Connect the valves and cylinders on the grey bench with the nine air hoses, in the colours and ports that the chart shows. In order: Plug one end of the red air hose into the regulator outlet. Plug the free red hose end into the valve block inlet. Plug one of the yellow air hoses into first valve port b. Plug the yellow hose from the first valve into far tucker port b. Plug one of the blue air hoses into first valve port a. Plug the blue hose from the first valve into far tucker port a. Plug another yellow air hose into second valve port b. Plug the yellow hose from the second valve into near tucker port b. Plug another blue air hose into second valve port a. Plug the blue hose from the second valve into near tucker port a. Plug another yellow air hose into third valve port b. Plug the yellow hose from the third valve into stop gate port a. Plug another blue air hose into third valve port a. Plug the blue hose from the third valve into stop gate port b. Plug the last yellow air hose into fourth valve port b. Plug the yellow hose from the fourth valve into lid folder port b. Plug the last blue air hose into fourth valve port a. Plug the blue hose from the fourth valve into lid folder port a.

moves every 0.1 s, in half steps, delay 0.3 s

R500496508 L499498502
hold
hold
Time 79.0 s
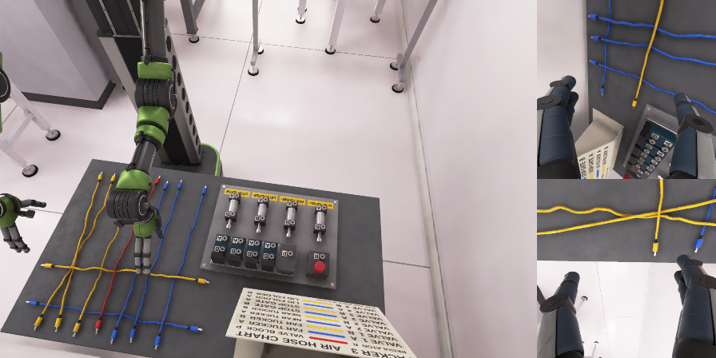C559 R322726339500600500497500400126t500425646i512574647m488574647e318639403 L420724319499588452503548588126t500575645i512426647m488426647e423661418

hold
hold
hold
hold
hold
hold
L501498504
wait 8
Rt500501500i500499500m500499500 Lt500499500i500501500m500501500
R496500507498502499500t500505500i500495500m500495500 L501498504t500495500i500505500m500505500
R494504506t500509500i500491500m500491500 L503498505t500491500i500509500m500509500
R491508508496504501500t500511500i500489500m500489500 L505498506t500488500i500512500m500512500
R491508508496504501500t500511500i500489500m500489500 L506496508498500499500t500489500i500511500m500511500
R491508508496504501500t500511500i500489500m500489500 L506498508t500489500i500511500m500511500
R490506505496504499500t500511500i500489500m500489500 L506498508t500489500i500511500m500511500
R489508507496504499500t500511500i500489500m500489500 L506498506497502501500t500489500i500511500m500511500
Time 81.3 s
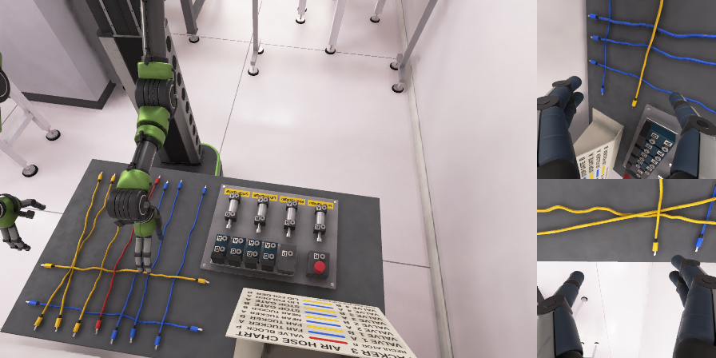C559 R321727339500600499496499400111t500435646i512563647m488563647e317641404 L420724320499588452503548588110t500565646i512437647m488437647e423662418

R489510507498504499500t500511500i500489500m500489500 L506498506t500489500i500511500m500511500
R489512507496506501500t500511497i500489496m500489496 L504498508t500489496i500511495m500511495
R486514506496508501500t500511492i500489491m500489491 L508496509t500489491i500512491m500512491
R470530509489514501500t500512486i500488485m500488485 L521496521496502501500t500488486i500513485m500513485
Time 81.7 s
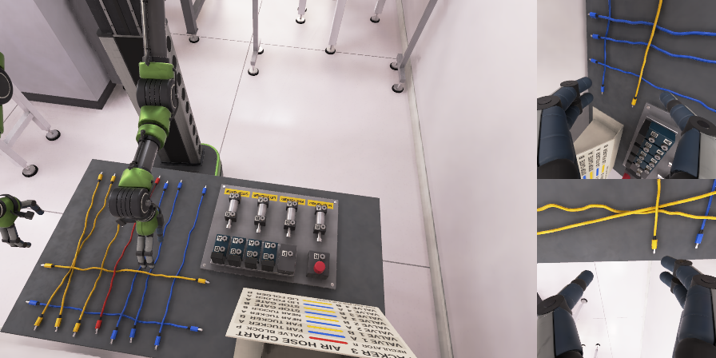C559 R320729339500600497493497400085t500448646i512550647m488550647e316643405 L421724320498587451503549587085t500552646i512450647m488450647e423663419

R450546512487522500500t500511486i500489487m500489487 L539494537493504502500t500488487i500511488m500511488
R421564524483534501500t500511491i500489492m500489492 L568492565487508502500t500489491i500510492m500510492
R397572535483544501500t500511496i500491497m500491497 L590486587482512503500t500493498i500504499m500504499
R378568550487550500500t500504498i500497498m500497498 L606484609478512504500t500496497i500503498m500503498
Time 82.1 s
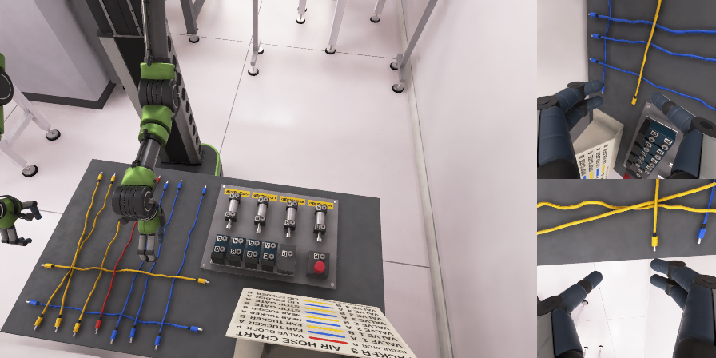C559 R317732339500600494488494401055t500463636i512535636m488535636e314647408 L423724322497587450503550587054t500537636i512466636m488466636e425666423

R368558559492554500500t500504499i500497499m500497499 L612480619476514503500t500497499i500504499m500504499
R364544567497556497500t500505498i500496499m500496499 L612478625474512502500t500495497i500505498m500505498
R364534573501556498500t500510496i500492498m500492498 L609478626474512502500t500490496i500508498m500508498
R362524579503556497500t500501500i500499500m500499500 L607476628474512502500t500499500i500501500m500501500
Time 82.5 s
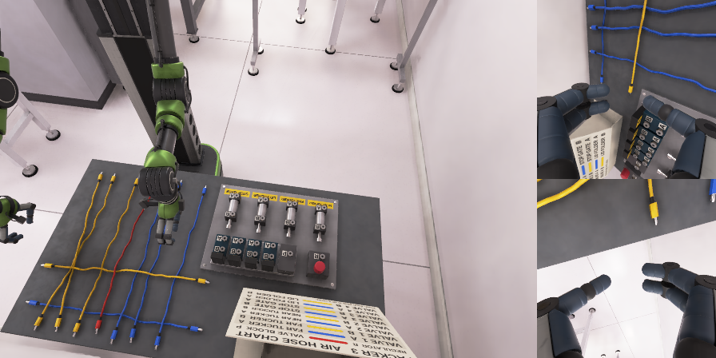C559 R300744344497599487465487407036t500473630i512526630m488526630e304658418 L437722335493581442507558581038t500528630i512472631m488472631e430677442

R365516584505556497500i500501501m500501501 L602474628473512500500t500495499i500504499m500504499
R368512589506558495500 L599472632473512498500t500503503i500498501m500498501
R368508593505558497500i500501501m500501501 L596472635473510498500t500502502
R372506596505558497500 L594470636473508498500
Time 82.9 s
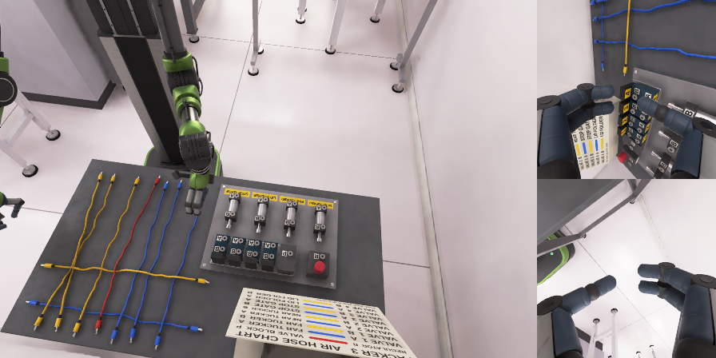C559 R278750355495599488438488422026t500479628i512522629m488522629e294664427 L455718355487572432512569571027t500522627i512478629m488478629e432684463

R373504599505556497500 L591468637474508496500
R376500602505556497500 L587468638474508496500
R379500605503558499500 L584468635475508494500
R383496608502558501500 L571472621476506495500
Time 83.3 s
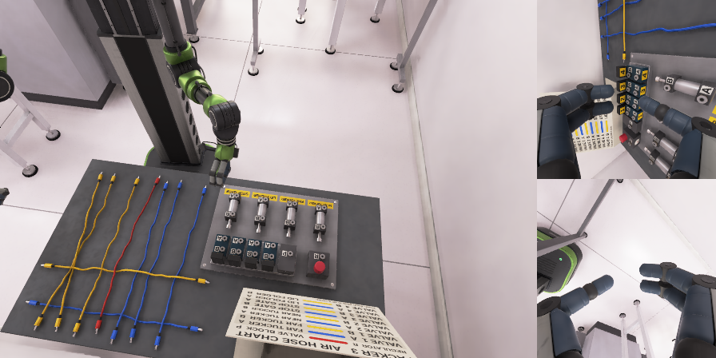C559 R257751370494600493416491446031t500476629i512523631m488523631e285668437 L470713376483561423516579559030t500524629i512477630m488477630e427686478

R386494611502558501500 L559476600481504494500
R389492614501558503500 L537486564487502496500
R392488617501558503500 L521492534
R397484621499558502500
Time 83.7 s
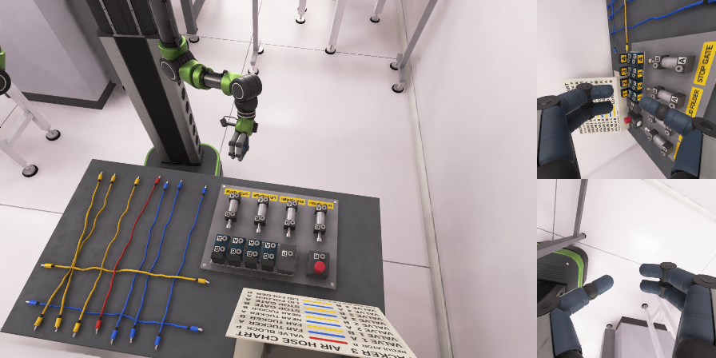C559 R237751386494600497403493475031t500476629i512523631m488523631e278671447 L483708397481550416521586547030t500524629i512476630m488476630e421686483

R401480624499558502500 L503500503
R406474626499558504500
R412472628499556504500
R423472619499552504500
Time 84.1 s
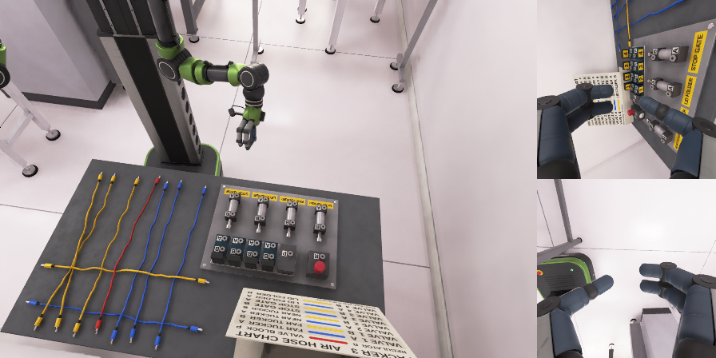C559 R219749405492600499401492507031t500476629i512523631m488523631e274673457 L486707403481547414522588543031t500524629i512476630m488476630e420686484

R435474601499544504500
R458484569499530504500
hold
hold
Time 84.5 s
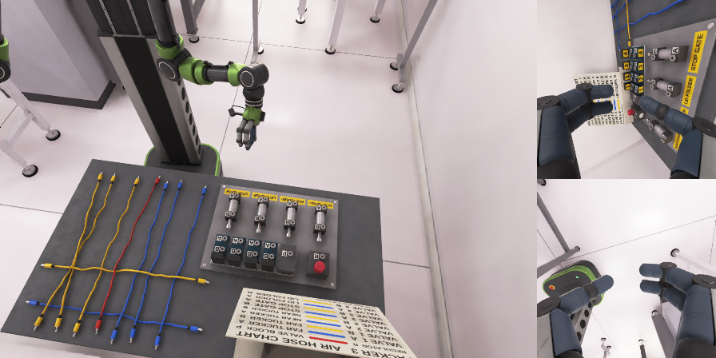C559 R205745424491600501408491537031t500476629i512523631m488523631e271674466 L486707403481547414522588543031t500524629i512476630m488476630e420686484

R501498504
hold
hold
hold
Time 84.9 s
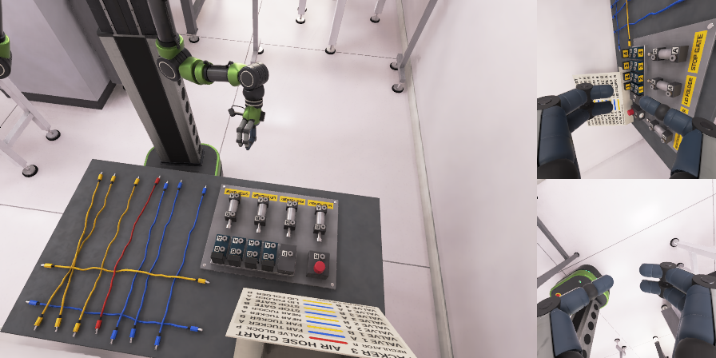C559 R201744430490599501412490546031t500476629i512523631m488523631e271674468 L486707403481547414522588543031t500524629i512476630m488476630e420686483

hold
R503496503 L503498505
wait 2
L503500503
hold
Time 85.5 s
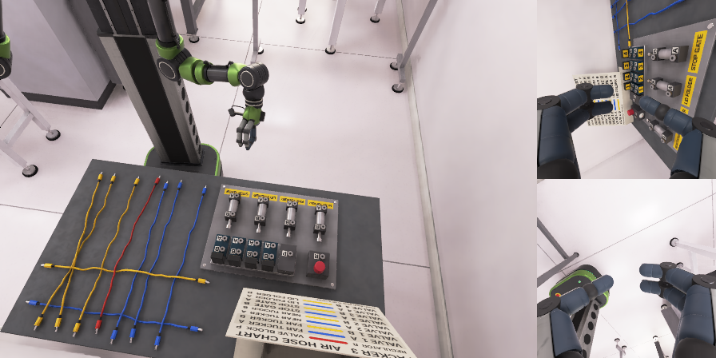C559 R201744431490599501412490546031t500476629i512523631m488523631e271674468 L486706403481547414522588543031t500524629i512476630m488476630e420686483

hold
B500501501
B501506502
B502512504
B503520506
B504526509
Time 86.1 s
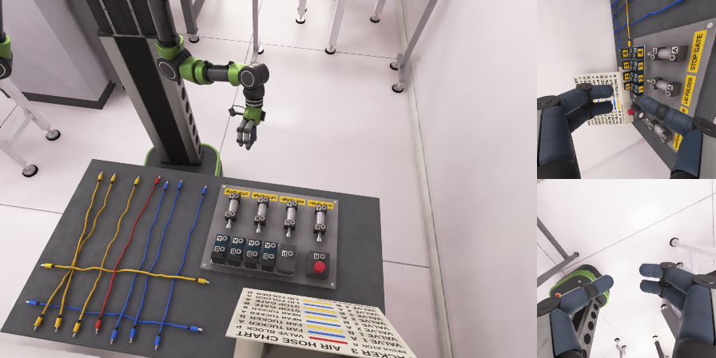C559 R201744430490599501412490546031t500476629i512523631m488523631e272674468 L487706403481547414522588543031t500524629i512476630m488476630e421686483

B505533511
B506539514
B506545516
B507550517
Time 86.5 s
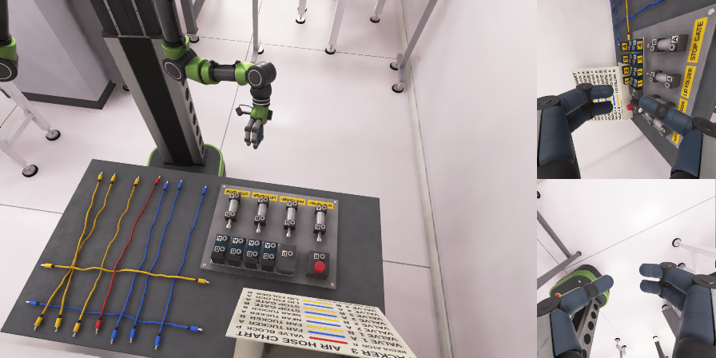C559 R211744426490599501411490544031t500476629i512523631m488523631e283675464 L497706404483547413522588543031t500524629i512476630m488476630e431686483

B508555519
B508560521
R503496503 B509564522
B509568523
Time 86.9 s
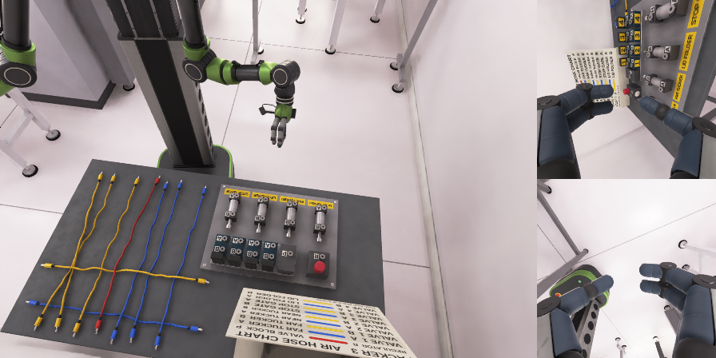C559 R234744415490599501409490540031t500476629i512523631m488523631e305674456 L520706407487547413520587544031t500524629i512476630m488476630e452686482

B510571524
B509573525
B510575526
B510576527
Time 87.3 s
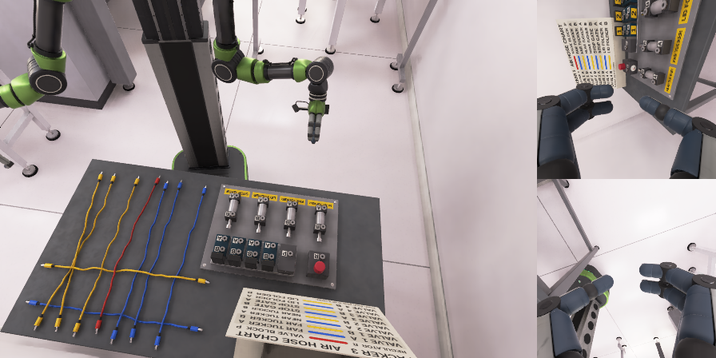C559 R266744403490599500406490534031t500476629i512523631m488523631e335674448 L553707413492547412517587546031t500524629i512476630m488476630e480686484

B511577527
B510577526
B510577526
B510576526
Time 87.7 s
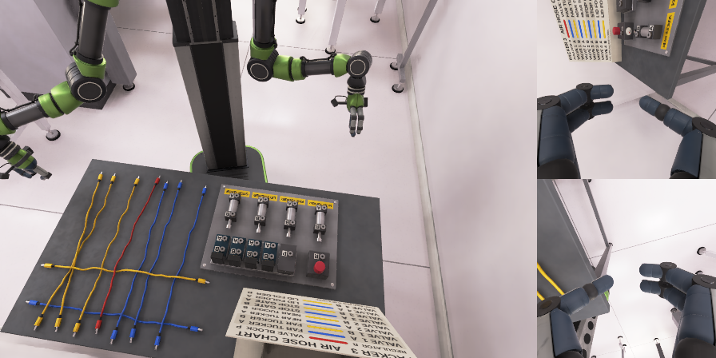C559 R305744391490599499404490527031t500476629i512523631m488523631e370674441 L590706422499547412513588547031t500524629i512476630m488476630e512686488

B510574526
B510571525
B509568524
B509564522
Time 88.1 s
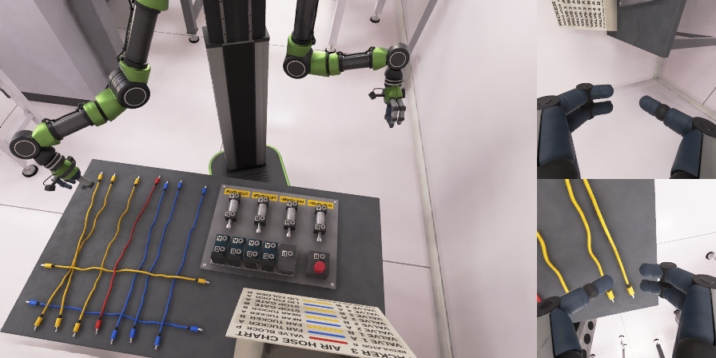C559 R345744382490599499402490520031t500476629i512523631m488523631e406674437 L627707434505547412510588547031t500524629i512476630m488476630e544686494

B508560521
B508556519
B507551518
B507546515
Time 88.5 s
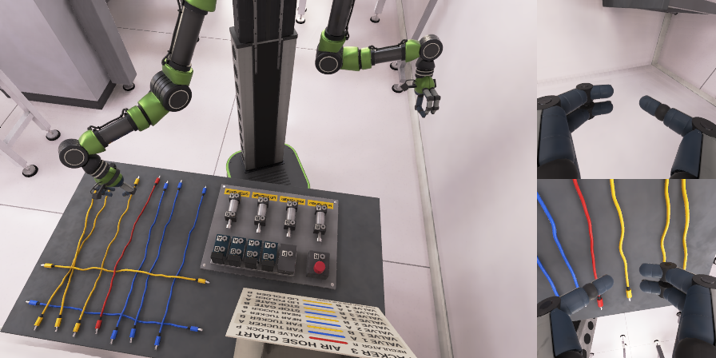C559 R381744376490599498401490513031t500476629i512523631m488523631e437674435 L658707447511547412506588548031t500524629i512476630m488476630e571686501

B506540514
B505533511
B504526510
B503520507
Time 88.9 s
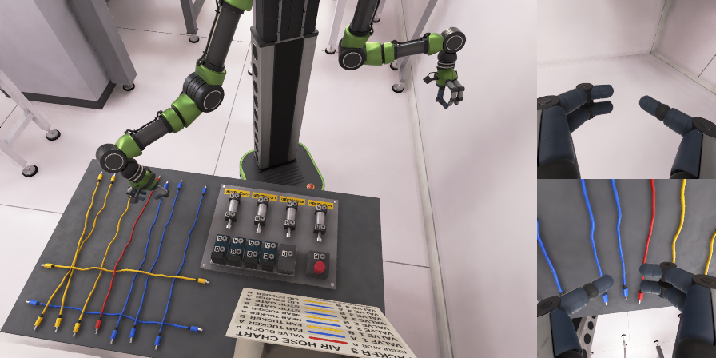C559 R407743374490599497401490508031t500476629i512523631m488523631e459674435 L681707458515547413504588548031t500524629i512476630m488476630e590686507

B502514505
B501507502
hold
hold
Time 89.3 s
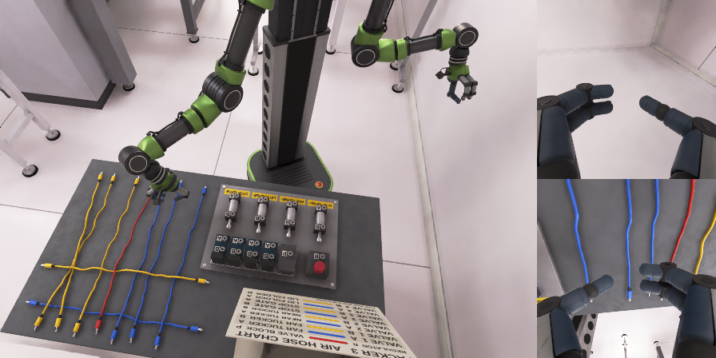C559 R421743373490599497401490506031t500476629i512523631m488523631e470674436 L692707464518547414503588548031t500524629i512476630m488476630e599686510

hold
hold
hold
hold
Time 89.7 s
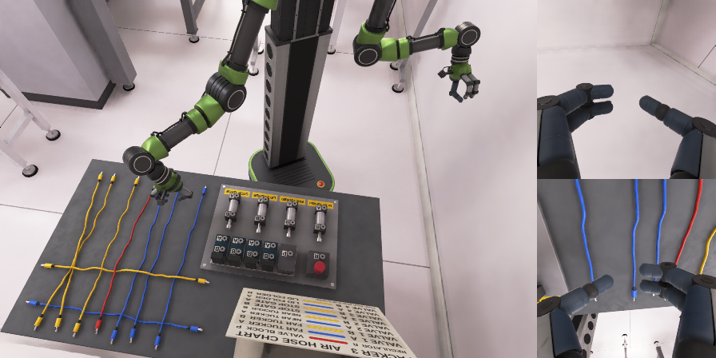C559 R422744373490599497401490506031t500476629i512523631m488523631e470674435 L693706465518547414503588548031t500524629i512476630m488476630e599686510

R501500503 L501502503
R501512503e500514500 L501512503e500514500
R499530502e500532500 L499530502e500532500
R499546502e500548500 L499548504e500548500
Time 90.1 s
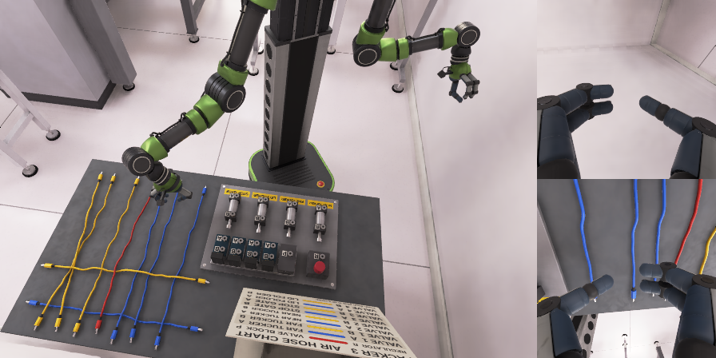C559 R422744372490599497401490506031t500476629i512523631m488523631e470674435 L693707465518547414503588548031t500524629i512476630m488476630e599686510

R499554502e500556500 L501556503e500556500
R501550503e500556500 L501552503e500556500
R501536503e500542500 L501538503e500542500
hold
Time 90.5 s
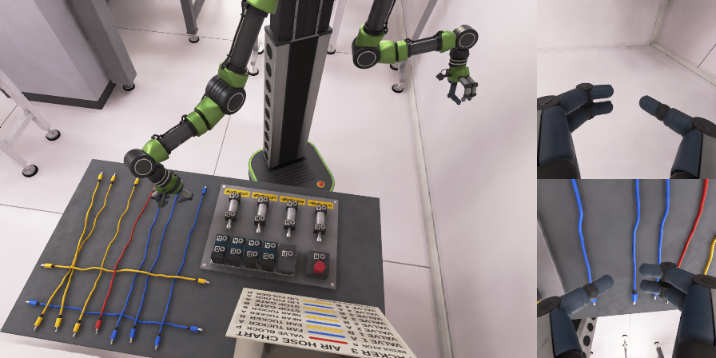C559 R422749372490599497401490506031t500476629i512523631m488523631e470680435 L693712465518547414503588548031t500524629i512476630m488476630e599692510

hold
hold
hold
R481494515498510499500
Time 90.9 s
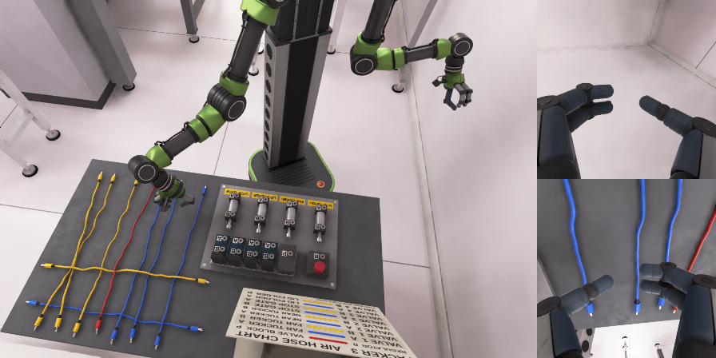C559 R422755372490599497401490506031t500476629i512523631m488523631e470686435 L693717464518547414503588548031t500524629i512476630m488476630e599697510

R458488529498522499500
R425476552496536499500
R405464569497546497500
R393454582497552497500
R392452590497554495500
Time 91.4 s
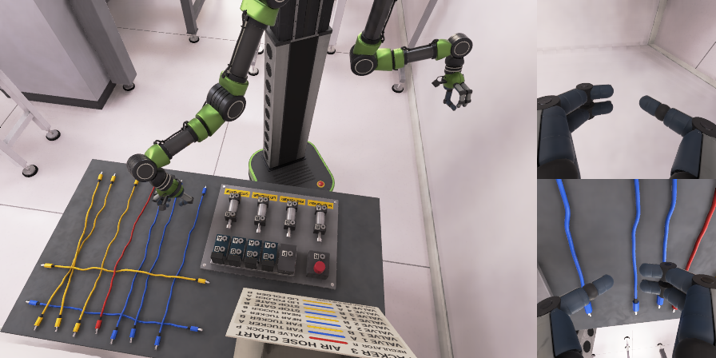C559 R418754375490599497401490512031t500476629i512523631m488523631e468685437 L693718464518547414503588548031t500524629i512476630m488476630e599697510

R401460597499554491500
R417478600500548487500
R445508581502534488500
R473530552501518490500
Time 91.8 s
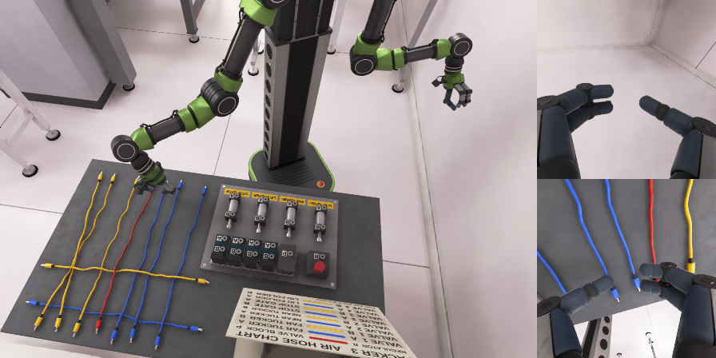C559 R401747387492600498408493540031t500476629i512523631m488523631e461684442 L693718465518547414503588548031t500524629i512476630m488476630e599697510

R494532525
R501520511
hold
hold
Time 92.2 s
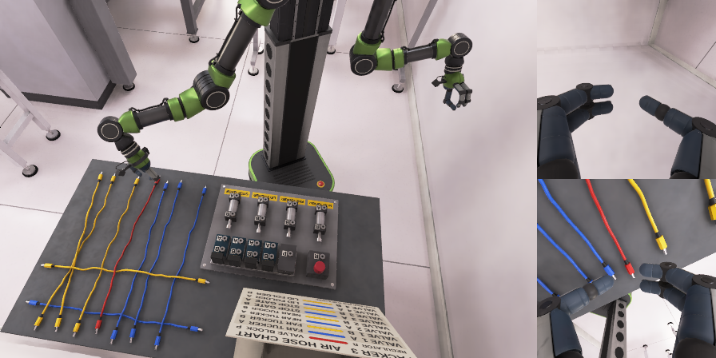C559 R392749399498600499417499556031t500476629i512523631m488523631e456682446 L693718465518547414503588548031t500524629i512476630m488476630e599697510

hold
R502518501500482500500
R504538501500464500500t500503499i500498499m500498499
R504556499503446499500t500503500i500497500m500497500
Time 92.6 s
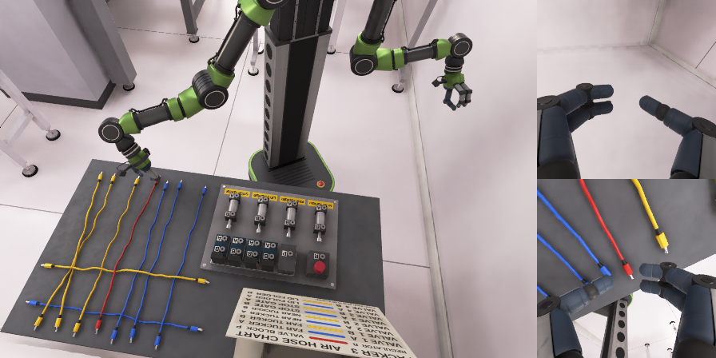C559 R392750400499600499417499556031t500476629i512523631m488523631e456682446 L693718465518547414503588548031t500524629i512476630m488476630e599697510

R504560499503440499500t500504500i500495500m500495500
R504558499503452499500t500502500i500498500m500498500
R504552501t500508496i500494497m500494497
R499540504t500501500i500499500m500499500
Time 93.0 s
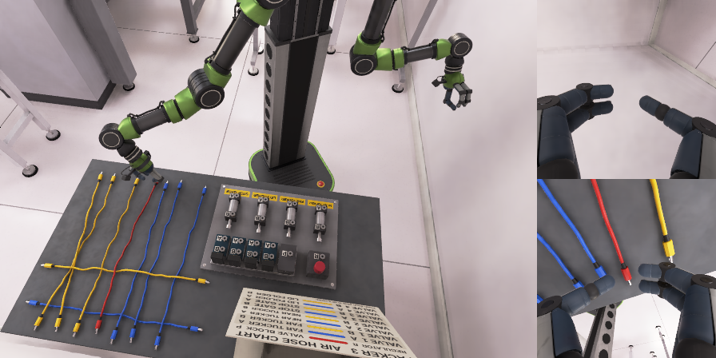C559 R393758400499600500406499535025t500478629i512521630m488521630e451678442 L693718465518547414503588548031t500524629i512476630m488476630e599697510

R494528505t500505498i500496499m500495499
R490520505t500499502i500500501m500500501
R487514507t500498502i500500501m500501501
R490508505m500502501
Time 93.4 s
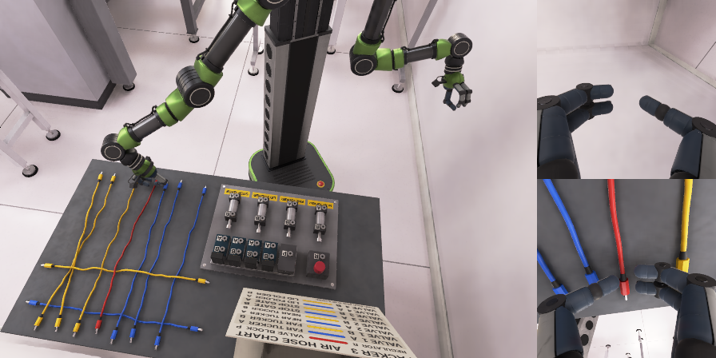C559 R393766400500600501403500523018t500482628i512518630m488518630e445672438 L693718465518547414503588548031t500524629i512476630m488476630e599697510

R494504505i500501501
hold
Rt500498501i500496500m500496500
Rt500499501i500495500
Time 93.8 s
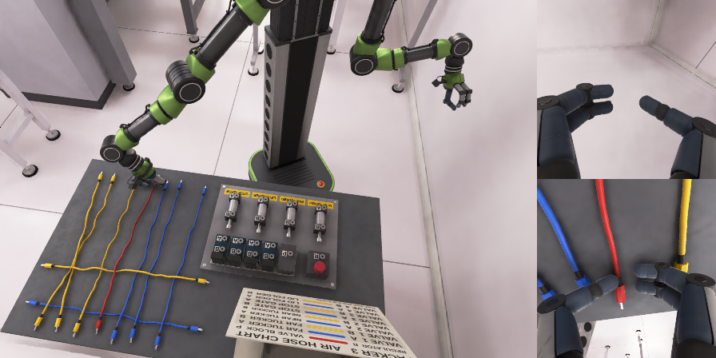C559 R391767400500600500403500523019t500481628i512517630m488518630e439665436 L693718465518547414503588548031t500524629i512476630m488476630e599697510

Ri500495500m500495500
Ri500495500m500495500
Ri500495500m500495500
Ri500495500m500495500
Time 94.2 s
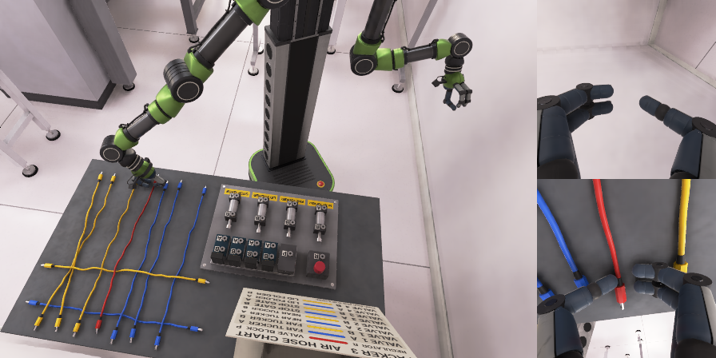C559 R391767400500600501403500523016t500481629i512514631m488514630e439665436 L693718465518547414503588548031t500524629i512476630m488476630e599697510

Ri500495500m500495500
Ri500495500m500495500
Ri500495500m500495500
Ri500495500m500495500
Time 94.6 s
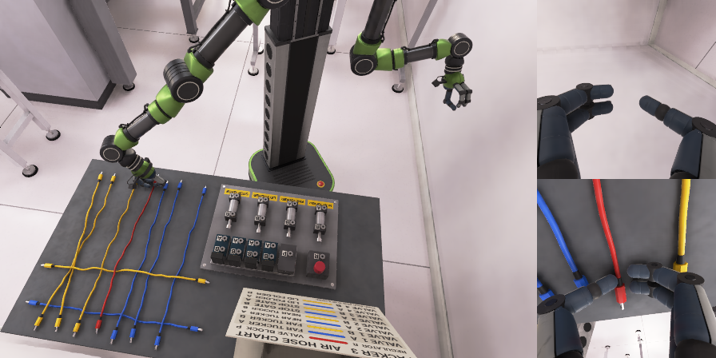C559 R391767400500600500403500523011t500481629i512508631m488509630e438665436 L693718465518547414503588548031t500524629i512476630m488476630e599697510

Ri500495500m500495500
Ri500498500m500498500
Rt500504499i500498498m500498498
Rm500498498
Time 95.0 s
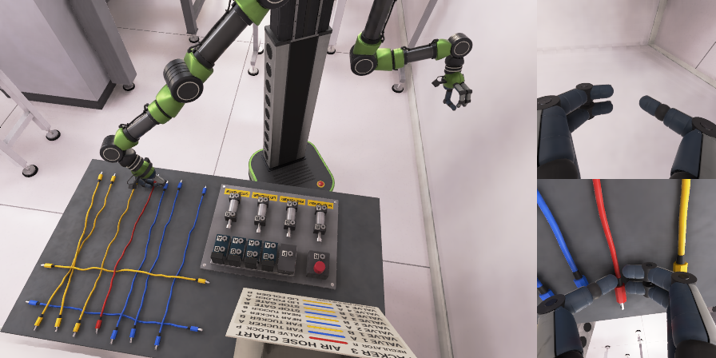C559 R391767400500600501403500523006t500481629i512503631m488504631e438665436 L693718465518547414503588548031t500524629i512476630m488476630e599697510

hold
Ri500499500
Ri500499500
Rt500503499
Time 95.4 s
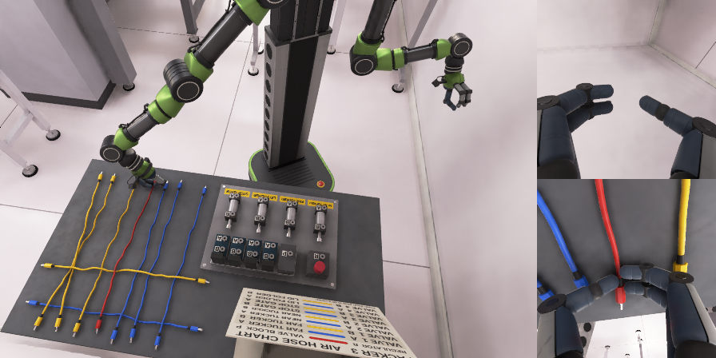C559 R391767400500600501403500523003t500482628i512501629m488504630e438665436 L693718465518547414503588548031t500524629i512476630m488476630e599697510

Rt500504498i500498499m500496498
hold
R501498503t500505498
R502492501t500502500i500499500m500498499
R502484501
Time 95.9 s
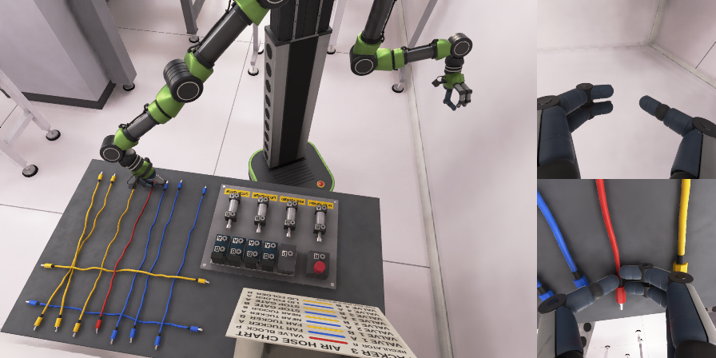C559 R391767400500600501403500523002t500483628i512500629m488503630e438665436 L693718465518547414503588548031t500524629i512476630m488476630e599697510

R502468501m500497499
R501454503t500504498
R503444503i500498499m500496498
R503444503t500505498
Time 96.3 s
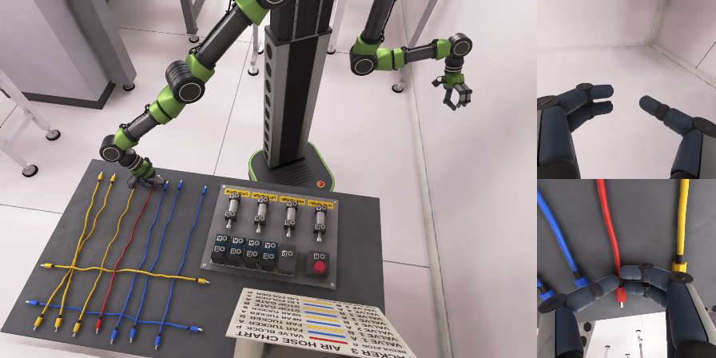C559 R391766400500600501403500523002t500483629i512501630m488503630e442668438 L693718465518547414503588548031t500524629i512476630m488476630e599697510

R503458503t500505498i500497498m500495497
Rt500506497
Ri500496497m500494497
Rt500506497i500495497
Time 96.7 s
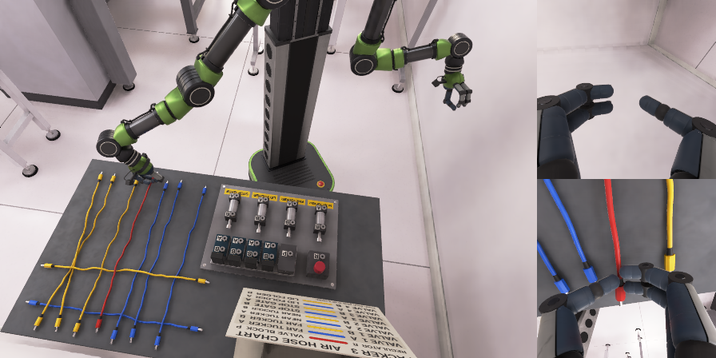C559 R391758400499600500403499523001t500484628i512501630m488503631e447674440 L693718465518547414503588548031t500524629i512476630m488476630e599697510

Rt500507497m500493496
Ri500494497
Rt500508496i500494496
Ri500493496m500492495
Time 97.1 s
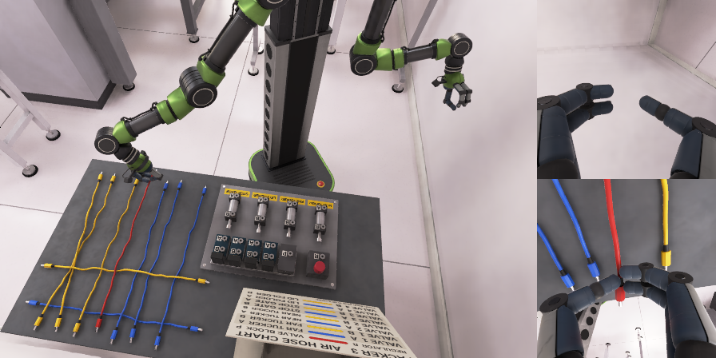C559 R391756400500600501403500523000t500484628i512501630m488503631e448675441 L693718465518547414503588548031t500524629i512476630m488476630e599697510

Rt500509495
R507496477493496502500i500493495m500491495
R516494442484490505500t500509495i500492495m500491494
R528490404474484509500t500510495m500490494
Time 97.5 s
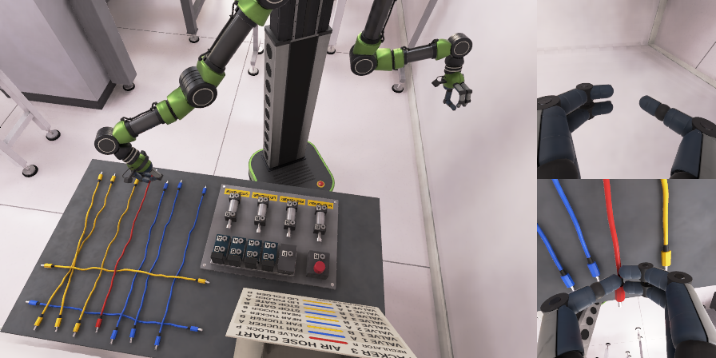C559 R391756400500600501403500523000t500485628i512500630m488502631e448675441 L693718465518547414503588548031t500524629i512476630m488476630e599697510

R541486376469480511500t500510494i500491494
R549482362464478514500t500511494m500489493
R557478358462476513500i500491493
R561474360460476513500t500512493
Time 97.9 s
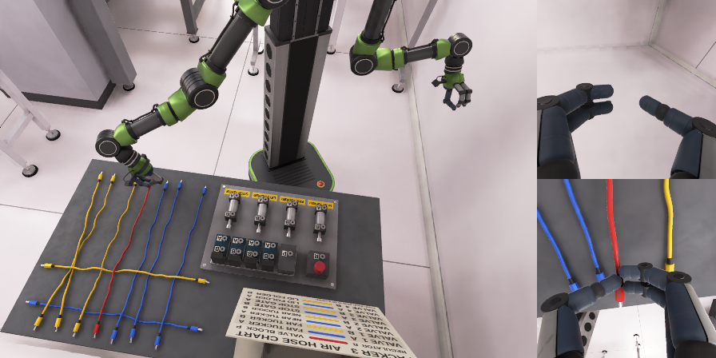C559 R393756390497600492402499518000t500486628i512500631m488502631e451676438 L693718465518547414503588548031t500524629i512476630m488476630e599697510

R566470361458476512500i500490493m500488492
R573466366459478510500
R580462370459478510500t500513492i500490492
R587460376460478508500i500490492m500487491
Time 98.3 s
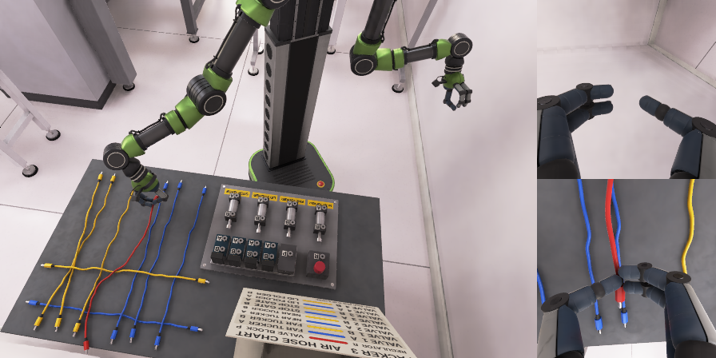C559 R402753367492596472400494506000t500486628i512499630m488503631e457678433 L693718464518547414503587548031t500524629i512476630m488476630e599697510

R592460380460478508500
R598456386460478506500
R603454392460480506500
R609452400461480505500
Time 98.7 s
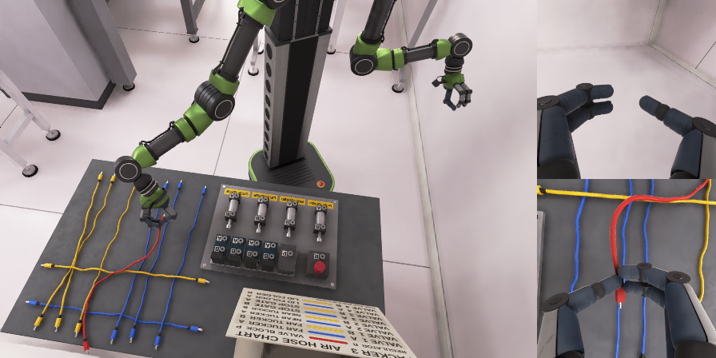C559 R415747345492587450401488495000t500486628i512499630m488503631e464680430 L693718464518547414503587548031t500524629i512476630m488476630e599697510

R613450405459480504500
R620450412460480502500
R626452420460480500500
R631454428463480499500
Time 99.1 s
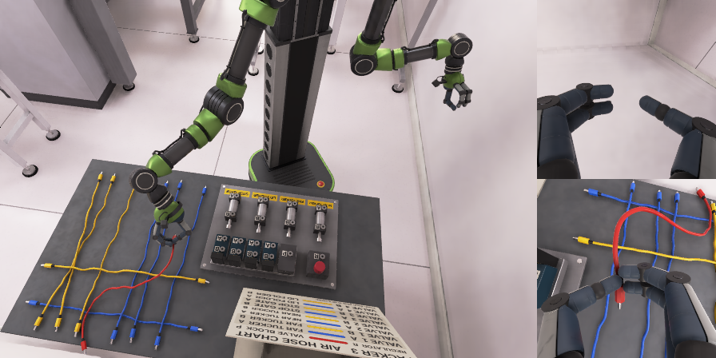C559 R431740327496574433402483487000t500486628i512499631m488502631e471683428 L693718464518547414503587548031t500524629i512476630m488476630e599697510

R639458438463480497500
R646462449465480498500
R650468461466482496500
R653474472468482494500
